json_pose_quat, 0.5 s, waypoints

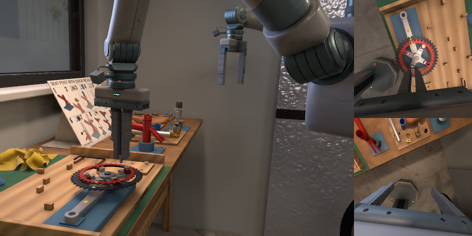R 510 -113 1088, 0 0 -100, 0 -100 0, 128. L 425 503 925, 1 -1 -100, 92 38 1, 11. Camera -173 958 1158, 66 -73 -18, -73 -68 4
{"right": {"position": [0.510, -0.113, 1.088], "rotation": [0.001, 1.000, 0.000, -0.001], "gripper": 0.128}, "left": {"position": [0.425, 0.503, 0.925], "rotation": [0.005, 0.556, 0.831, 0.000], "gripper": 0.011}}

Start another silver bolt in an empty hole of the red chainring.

{"right": {"position": [0.510, -0.113, 1.087]}, "left": {"position": [0.379, 0.552, 0.913], "rotation": [0.003, 0.174, 0.985, 0.002], "gripper": 0.000}}
